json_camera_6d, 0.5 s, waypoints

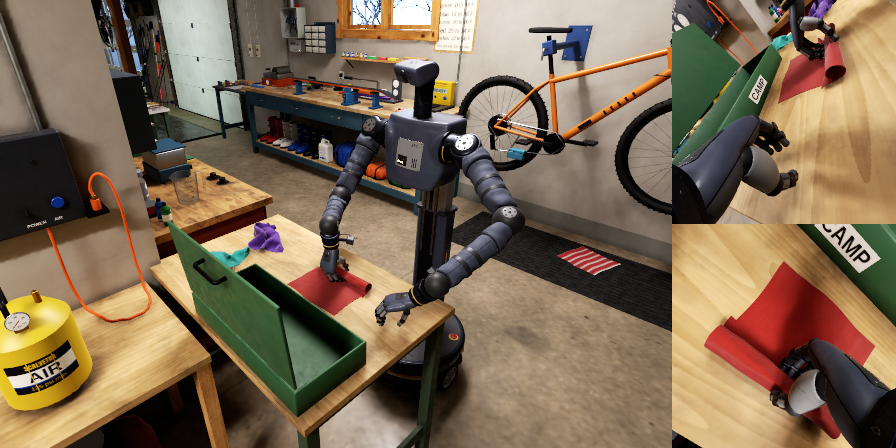R 29 193 1566, 49 50 71, -49 83 -24, 26, tips 16 25 125, 21 67 126, 4 66 125, -12 63 122, -27 63 110. L 181 314 1319, -11 86 50, 95 24 -21, 37, tips 15 -21 124, 21 -73 125, 4 -73 125, -13 -74 121, -28 -76 109. Base. Camera 926, -2 -89 -46
{"right": {"position": [0.029, 0.193, 1.566], "rotation": [0.719, 0.233, -0.655, -0.494, 0.835, -0.245], "gripper": 0.026, "thumb": [0.016, 0.025, 0.125], "index": [0.021, 0.067, 0.126], "middle": [0.004, 0.066, 0.125], "ring": [-0.012, 0.063, 0.122], "little": [-0.027, 0.063, 0.110]}, "left": {"position": [0.181, 0.314, 1.319], "rotation": [0.299, -0.452, 0.840, 0.948, 0.241, -0.207], "gripper": 0.037, "thumb": [0.015, -0.021, 0.124], "index": [0.021, -0.073, 0.125], "middle": [0.004, -0.073, 0.125], "ring": [-0.013, -0.074, 0.121], "little": [-0.028, -0.076, 0.109]}, "base": [0.000, 0.000, 0.000]}

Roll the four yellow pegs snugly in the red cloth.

{"right": {"position": [0.029, 0.191, 1.565], "rotation": [0.703, 0.226, -0.674, -0.357, 0.932, -0.060], "gripper": 0.012, "thumb": [0.016, 0.035, 0.123], "index": [0.021, 0.060, 0.124], "middle": [0.004, 0.067, 0.125], "ring": [-0.013, 0.061, 0.122], "little": [-0.027, 0.064, 0.110]}, "left": {"position": [0.182, 0.314, 1.318], "rotation": [0.299, -0.453, 0.840, 0.948, 0.241, -0.207], "gripper": 0.037, "thumb": [0.015, -0.021, 0.124], "index": [0.021, -0.073, 0.125], "middle": [0.004, -0.073, 0.125], "ring": [-0.013, -0.073, 0.121], "little": [-0.028, -0.075, 0.109]}, "base": [0.000, 0.000, 0.000]}
